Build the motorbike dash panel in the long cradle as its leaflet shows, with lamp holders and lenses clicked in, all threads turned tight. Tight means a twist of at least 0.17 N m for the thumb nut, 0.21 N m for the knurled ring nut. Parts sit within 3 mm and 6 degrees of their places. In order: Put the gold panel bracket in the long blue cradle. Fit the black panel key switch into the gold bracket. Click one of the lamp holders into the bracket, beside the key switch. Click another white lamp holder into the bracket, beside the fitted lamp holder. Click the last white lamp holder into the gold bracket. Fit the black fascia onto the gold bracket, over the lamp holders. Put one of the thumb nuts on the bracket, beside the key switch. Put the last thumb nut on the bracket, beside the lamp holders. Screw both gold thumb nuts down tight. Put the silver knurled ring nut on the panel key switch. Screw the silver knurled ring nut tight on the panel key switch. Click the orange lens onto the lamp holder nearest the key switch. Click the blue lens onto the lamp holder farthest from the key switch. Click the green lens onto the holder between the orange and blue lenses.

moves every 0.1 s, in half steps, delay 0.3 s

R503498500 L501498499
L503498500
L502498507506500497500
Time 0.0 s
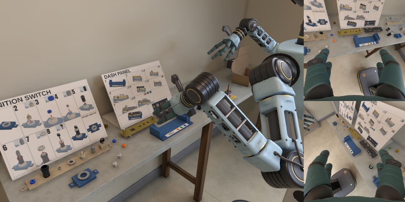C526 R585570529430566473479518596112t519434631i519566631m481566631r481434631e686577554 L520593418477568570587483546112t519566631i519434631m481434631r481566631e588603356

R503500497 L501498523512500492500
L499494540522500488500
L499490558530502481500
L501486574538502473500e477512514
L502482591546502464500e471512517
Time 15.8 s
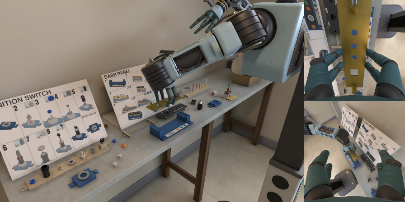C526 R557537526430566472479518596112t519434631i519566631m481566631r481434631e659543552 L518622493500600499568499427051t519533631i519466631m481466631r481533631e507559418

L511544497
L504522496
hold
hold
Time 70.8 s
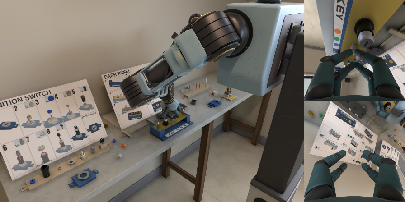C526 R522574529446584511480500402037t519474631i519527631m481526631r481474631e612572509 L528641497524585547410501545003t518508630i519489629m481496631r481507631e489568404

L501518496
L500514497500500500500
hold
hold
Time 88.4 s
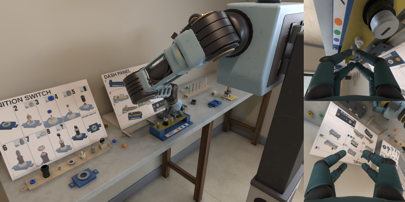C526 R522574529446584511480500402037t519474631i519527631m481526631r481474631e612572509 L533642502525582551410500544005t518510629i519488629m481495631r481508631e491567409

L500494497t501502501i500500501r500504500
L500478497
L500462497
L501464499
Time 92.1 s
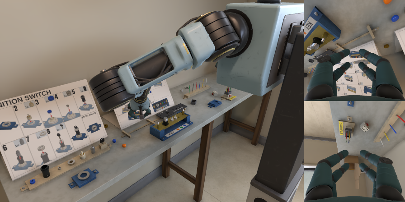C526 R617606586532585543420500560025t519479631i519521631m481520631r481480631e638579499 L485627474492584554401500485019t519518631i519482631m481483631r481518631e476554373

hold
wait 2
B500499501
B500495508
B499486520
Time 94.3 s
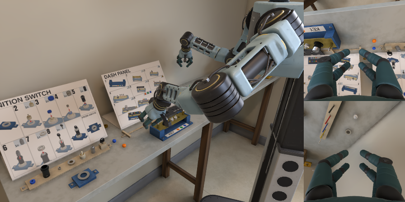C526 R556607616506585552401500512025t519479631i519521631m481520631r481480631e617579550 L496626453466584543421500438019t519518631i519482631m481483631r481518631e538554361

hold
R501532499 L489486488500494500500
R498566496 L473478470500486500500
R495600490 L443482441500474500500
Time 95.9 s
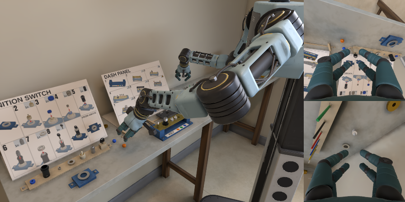C526 R554631614506585553401500511025t519479631i519521631m481520631r481480631e617582546 L474626431454584529447500415019t519518631i519482631m481483631r481518631e540551357

R501522501
R502546504
R503564506
R502566504
R501560501
R503552500
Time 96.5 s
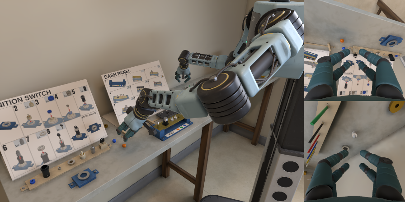C526 R554636615506585553401500511025t519479631i519521631m481520631r481480631e616582545 L474626431454584529447500415019t519518631i519482631m481483631r481518631e540551356

R503542500
R501532499
R501520499
hold
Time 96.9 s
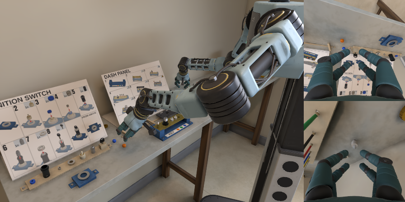C526 R554647615506585553401500511025t519479631i519521631m481520631r481480631e613582545 L474626431454584529447500415019t519518631i519482631m481483631r481518631e540551356

hold
hold
hold
hold
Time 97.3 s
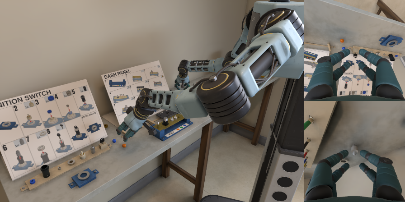C526 R554650615506585553401500511025t519479631i519521631m481520631r481480631e612582544 L474626431454584529447500415019t519518631i519482631m481483631r481518631e540551356

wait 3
R501498499
Rt500505500i500495500m500496500r500505500
R500498497
Rt500505500m500496500r500505500
Rt500505500i500495500m500496500r500505500
Rt500505500i500495500m500496500r500505500
Rt500505500m500496500r500505500
Rt500501500i500500501m500496500r500505500
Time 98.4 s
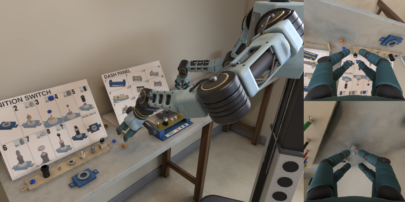C526 R554650615506585553401500511017t519484631i519516631m481517631r481484631e612582544 L474626431454584529447500415019t519518631i519482631m481483631r481518631e540551356

Ri500501500m500496501r500505500
Ri500500499m500496500r500505500
Rm500495500r500505500
Rm500495500
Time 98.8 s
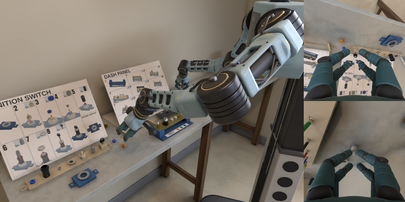C526 R554650615506585553401500511011t519487632i519514632m481513631r481489631e612582544 L474626431454584529447500415019t519518631i519482631m481483631r481518631e540551356

Rm500495500
Rt500504499i500496499m500497498r500504498
Rt500507498i500491497m500493496r500509496
hold
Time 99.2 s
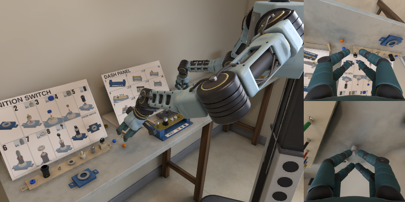C526 R554650615506585553401500511011t519487631i519515631m481509631r481494631e612582544 L474626431454584529447500415019t519518631i519482631m481483631r481518631e540551356

Rt500505498i500492497m500492496
Rt500505498i500492497m500491496r500509496
Rt500504498
Rt500505498i500490497m500490496r500511495
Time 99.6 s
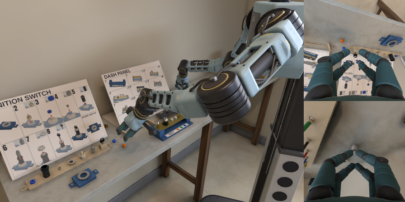C526 R554650615506585553401500511006t518490631i519512630m481507631r481495631e612582544 L474626431454584529447500415019t519518631i519482631m481483631r481518631e540551356

Rt500506497i500488495m500488494r500513493
R501496499t500507497i500487495m500486494r500514493
R499472489500498500500t500508496i500487494m500485492r500515492
R493442475500494500500
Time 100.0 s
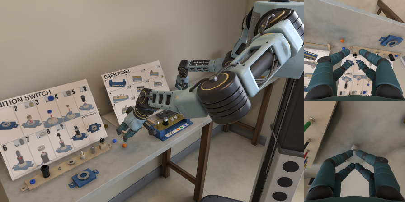C526 R554650615506585553401500511004t518491630i519511630m481507631r481496631e612582544 L474626431454584529447500415019t519518631i519482631m481483631r481518631e540551356

R483414444501482501500t500505498i500492497m500491496r500509495
R474402415501468501500t500506498i500490496m500489495r500511494
R472406388500454500500t500507497i500488495m500487494r500513493
R475418372500446500500t500509496i500487494m500485492r500515492
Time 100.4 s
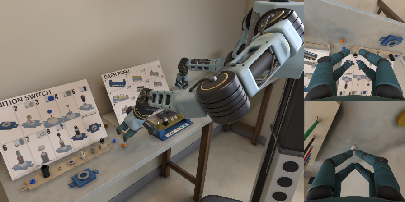C526 R553644613505585553400500509004t518491630i519511630m481507630r481496631e614583544 L474626431454584529447500415019t519518631i519482631m481483631r481518631e540551356

R479432362499438499500t500510496i500485493m500483492r500517491
R481442354499432499500t500511495i500483492m500482490r500519490
R484448348499430499500
R485454346500428500500
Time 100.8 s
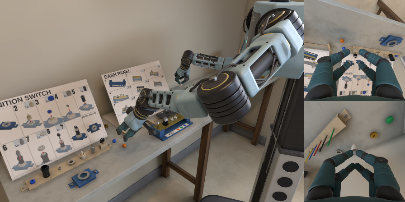C526 R548629594490585553402500483004t518491630i519511630m481507630r481496631e625585541 L474626431454584529447500415019t519518631i519482631m481483631r481518631e540551356

R486464348500428500500
R487476351500426500500
R488490355500424500500
R488502358497422500500
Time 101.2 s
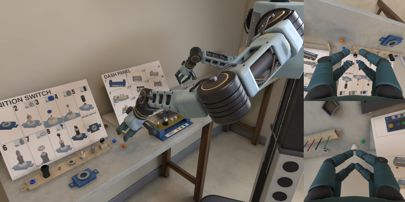C526 R545620569471585545416500445004t518491630i519511630m481507630r481496631e636584539 L474626431454584529447500415019t519518631i519482631m481483631r481518631e540551356

R489512360497422500500e515488513
R490518362497420500500e504490514
R490520362499420501500
R490522365499418501500
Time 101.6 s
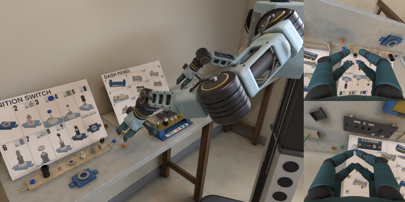C526 R542619544455585528448501415004t518491630i519511630m481507630r481496631e642582541 L474626430454584529447500415019t519518631i519482631m481483631r481518631e540551357

R488522376500420500500
R487526389499420499500
R480540409499424499500
R474554428497432500500
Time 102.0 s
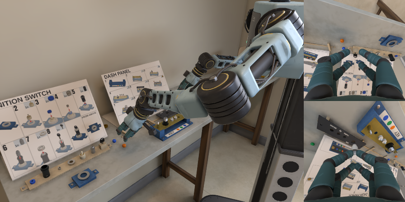C526 R540622523447585508485501401003t518491630i519511630m481507630r481496631e641580543 L474626430454584529447500415019t519518631i519482631m481483631r481518631e540551357

R476562454499454501500
R483556477499474501500e474510493
R494540492
R499522499
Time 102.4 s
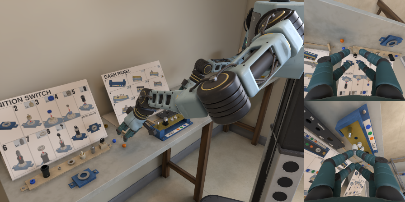C526 R536629504450585483533501406003t518491630i519511630m481507630r481496631e633580547 L474626431454584529447500415019t519518631i519482631m481483631r481518631e540551357

Rt500508496i499485493m500484492r500516491
Rt500505498i499491496m500490495r500510495
Rt500503499i499493497m500492496r500508496
Ri499493497
